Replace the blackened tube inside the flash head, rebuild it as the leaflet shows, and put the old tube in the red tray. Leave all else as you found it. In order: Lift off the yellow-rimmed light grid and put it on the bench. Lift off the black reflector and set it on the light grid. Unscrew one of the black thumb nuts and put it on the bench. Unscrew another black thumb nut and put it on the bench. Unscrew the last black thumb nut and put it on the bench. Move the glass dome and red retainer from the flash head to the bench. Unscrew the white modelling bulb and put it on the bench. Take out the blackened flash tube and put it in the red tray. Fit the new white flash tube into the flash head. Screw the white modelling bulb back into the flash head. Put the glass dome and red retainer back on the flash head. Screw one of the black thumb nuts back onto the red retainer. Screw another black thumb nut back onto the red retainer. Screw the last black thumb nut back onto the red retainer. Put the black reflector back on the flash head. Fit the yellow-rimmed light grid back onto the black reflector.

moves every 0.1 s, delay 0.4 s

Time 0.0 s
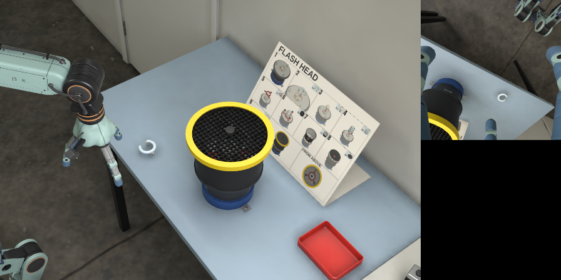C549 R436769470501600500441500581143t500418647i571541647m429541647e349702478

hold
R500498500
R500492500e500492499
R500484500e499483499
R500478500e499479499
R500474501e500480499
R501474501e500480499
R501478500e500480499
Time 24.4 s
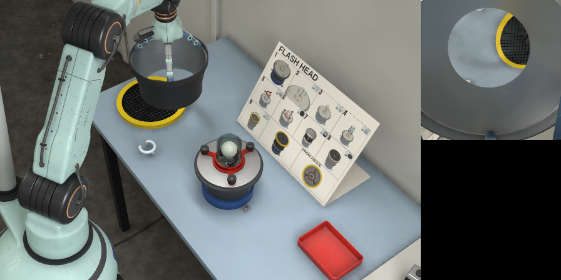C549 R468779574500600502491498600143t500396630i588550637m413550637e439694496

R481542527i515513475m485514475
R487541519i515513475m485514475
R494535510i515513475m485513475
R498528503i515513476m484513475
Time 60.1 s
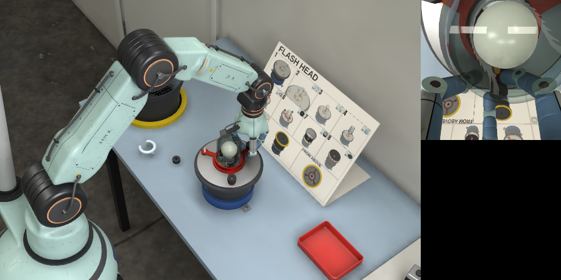C549 R527812518501600500491500600030t500478646i518510646m475510648e467699479

R521501500t500507498
R510501492t500508498
R500499481
R493499476t500501500
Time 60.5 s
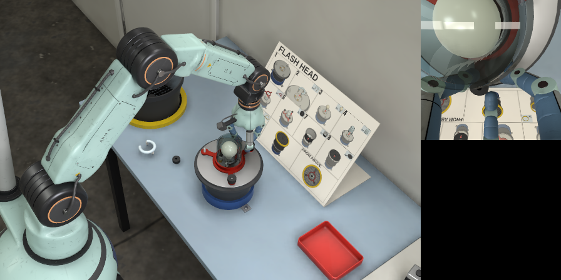C549 R529812522500600500491500600031t500472648i519510646m483511646e470703482

R488500484t500499501i498494499
R488500497i493491498
R486501510i496496499
R485500516i499498500
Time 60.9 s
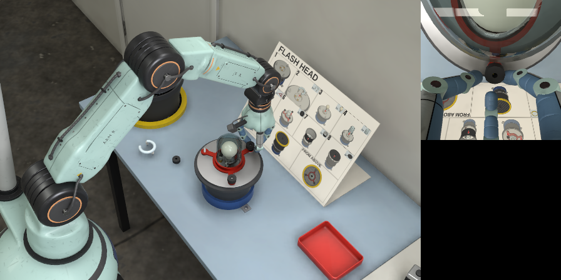C549 R533812518500600500491500600032t500480646i522520648m482511647e470702479

R491500516i501500500
R500501512m507499498
R509501501m505498498
R513500492m501499499
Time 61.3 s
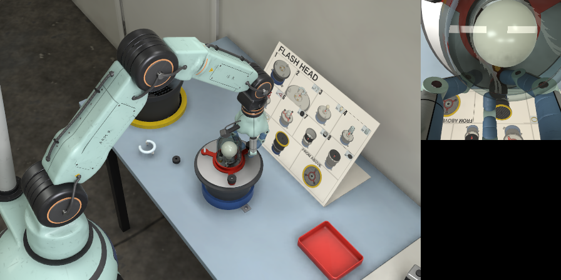C549 R528812518501600500491500600030t500479647i518510647m476511648e467699479

R509500493t500502499
hold
hold
Rt500505500i496497500m503498501
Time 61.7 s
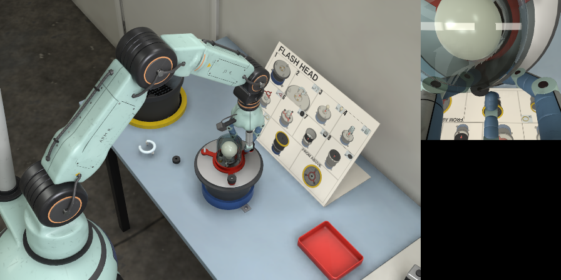C549 R528812521500600500491500600028t500477647i519511647m483511646e469701480

hold
Rt500505500i496497500m504498500
Rt500501499i498499499m502499499
Rt500508496i489494494m510494494
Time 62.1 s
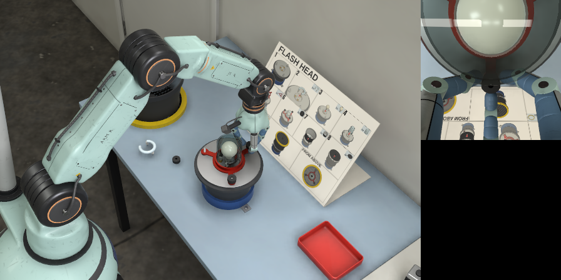C549 R530812519500600500491500600027t500479647i519511647m482511646e469701480

Rt500515492i481489488m519489488
Rt500520489i476487484m524486484
Rt500519490i477487485m523487486
hold
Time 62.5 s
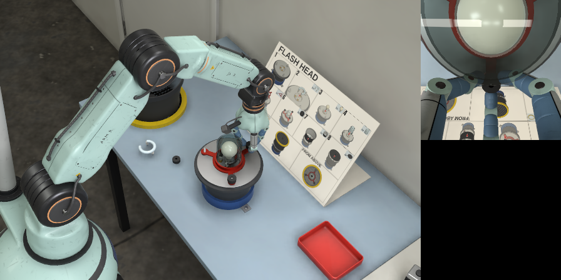C549 R530812519500600500491500600021t500482647i516509647m484509647e469701480

hold
R500499500500496500500
R500498500500492500500
R500498500500491500500
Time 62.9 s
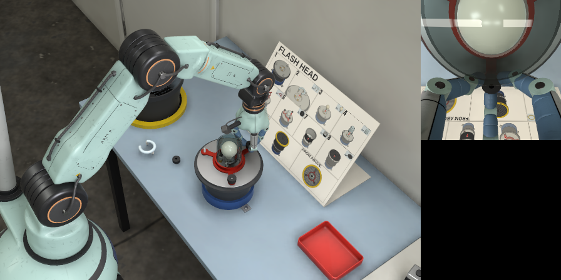C549 R530812519500600500491500600018t500484646i515509646m485508646e469701480

R500497500500491500500
R500491500
R500483500
R500471500
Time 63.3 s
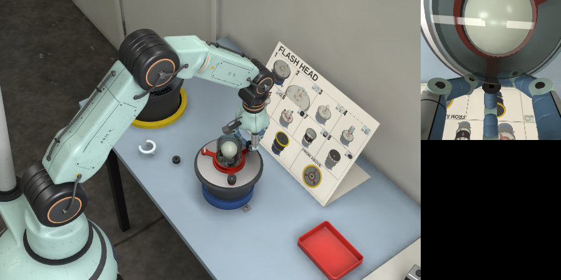C549 R530811519500600500482500598018t500484646i515509646m485508646e469701480

R501461500
R501459500
R501463499i477486485m522489487
R504473495
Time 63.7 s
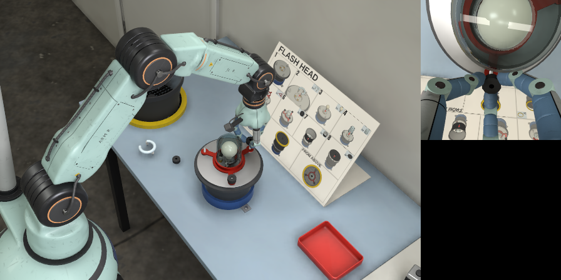C549 R530804519500600500478500597018t500484646i515509646m485508646e467698478

R509487489500501501500
R517502478500502501500
R524513468500503500500
R528519463500503500500
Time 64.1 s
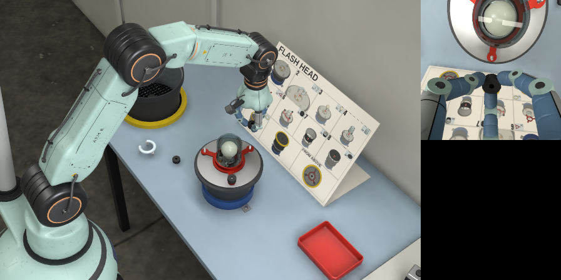C549 R530788518500600500478500597018t500484646i515508646m486508646e462694475

R529523463500503500500
R527529465500503499500
R524534467500504499500
R521540471499504500500
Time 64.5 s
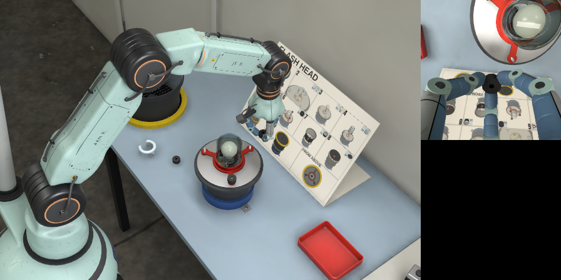C549 R540792506499600500481499598018t500484646i515508646m486508646e468696471

R518545476499504500500
R513550483500503499500
R508551490500503499500
R503551495
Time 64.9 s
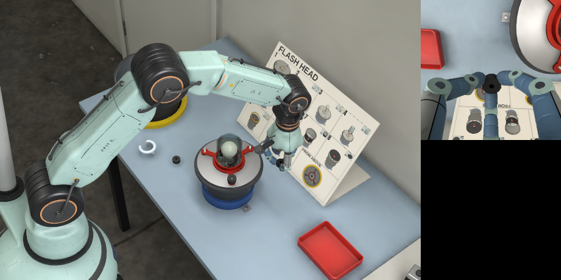C549 R551806492499600500487499599018t500484646i516508646m486508646e478704468

R501549498
R500540500
R499529500
R499520500
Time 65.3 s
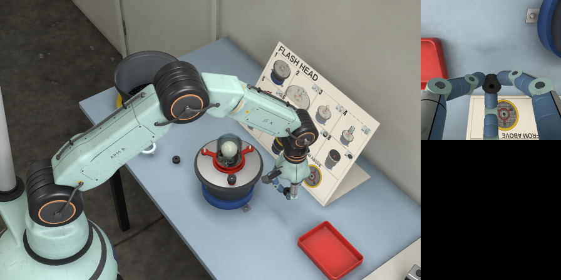C549 R555829486499600500491500600018t500484646i516508646m486508646e488716468

R499514500
R500509500
R500506500
hold
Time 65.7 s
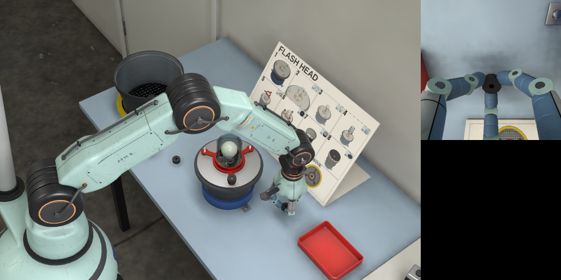C549 R555843486500600500491500600018t500484646i516508646m486508646e492723469

R500501500
hold
hold
Rt500513494i482490490m517492491
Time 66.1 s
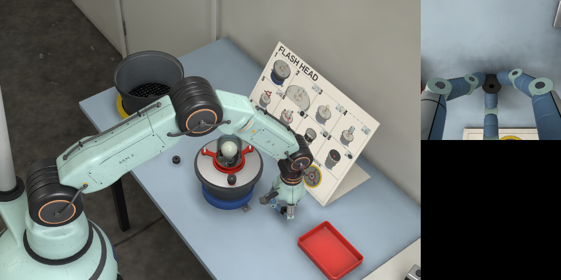C549 R555846486500600500491500600018t500484646i516508646m486508646e493725469

R500499500t500505498i493496497m506497497
Rt500499500i501500500m499500500
Rt500497500i502502500m497501500
Rt500495500i504502500m496502500
Rt500491500i507504500m492504500
Ri506504500
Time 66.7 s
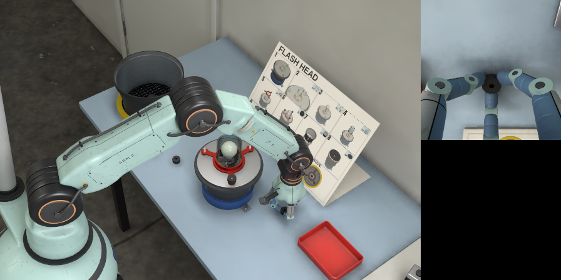C549 R555846486500600500491500600019t500483646i516508646m485509646e493725469

Rt500495500i504503500m495503500
hold
hold
R500498500
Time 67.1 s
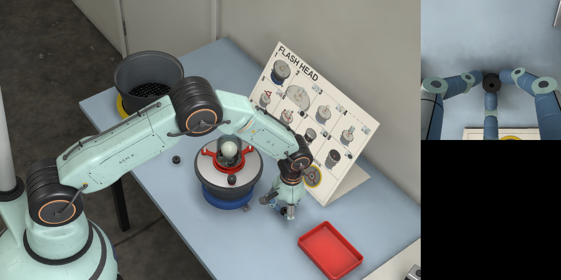C549 R555845486500600500491500600032t500476646i521511647m480512646e493725469

R500489500
R500479500
R500466500
R500455500t500503500i497499500m503498500
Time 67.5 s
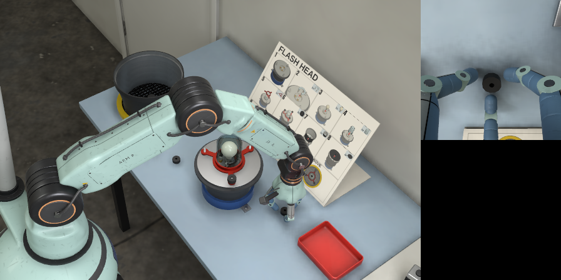C549 R555845486500600500491500600039t500473646i524513647m476514646e493725469

R498449500t500504499i494497498m505497499
R495448500t500503500i497499500m503498500
R490449501t500506498i492495497m507496497
R484453502t500499501i501500501m499501501
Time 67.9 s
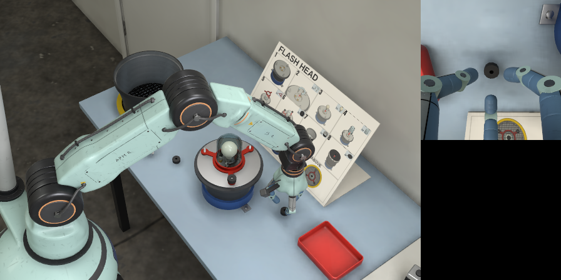C549 R555831486500600500491500600038t500473646i524513647m477514646e488716468

R477455503t500506498i492495497m508496497
R471459503t500497501i503502501m497502502
R464463504t500498501i503502501
R459469504
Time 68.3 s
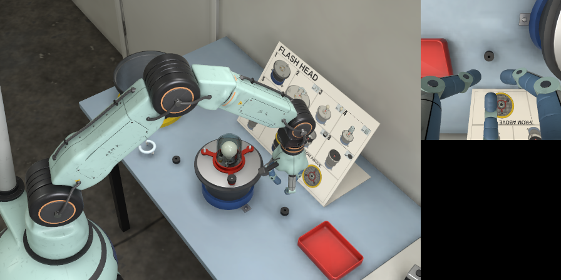C549 R551809487500600500491500600026t500479645i517510645m482510645e478703466

R455474504
R454480505
R460488505
R468496504
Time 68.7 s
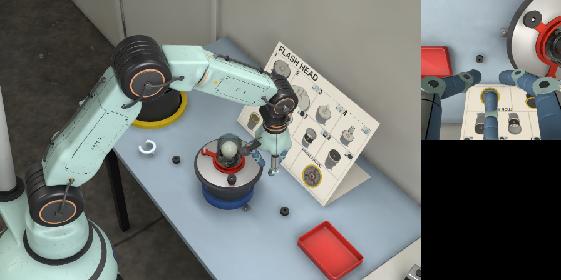C549 R536793488501600500491500600030t500476646i520511646m480512646e463690463

R480508502
R491518501
R498529501
R500536500
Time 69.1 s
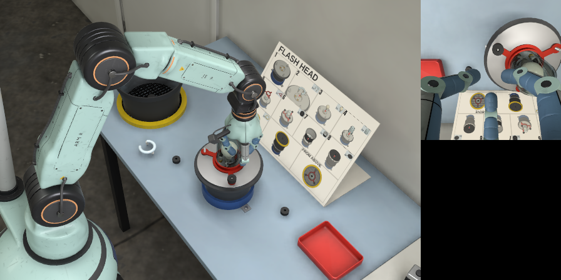C549 R518787490501600500491500600032t500476647i520512646m480512646e449682461

R499532500
R500521500
R500510500
R500503500
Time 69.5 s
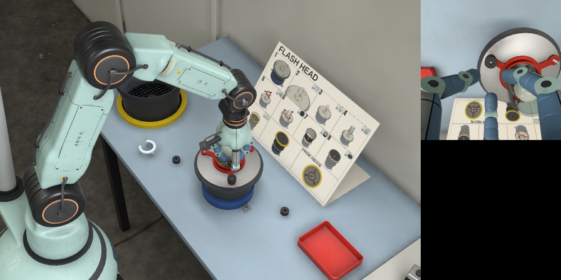C549 R516799490500600500491500600032t500476647i520512646m480512646e453684463

hold
hold
R500509499
R500518499
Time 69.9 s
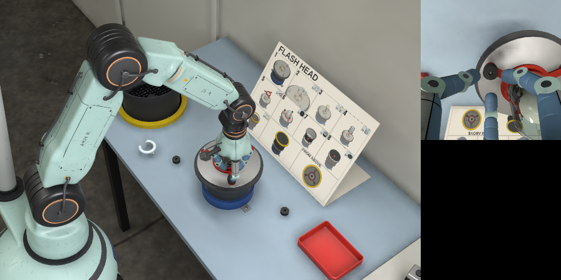C549 R516805490500600500491500600032t500476647i520512646m480512646e455686464

R501520500
R499516500
R490509500t500505498i494497498m506496498
R483503502t500502500i498499500m502499500
R490500506t500507498i492495497m509495497
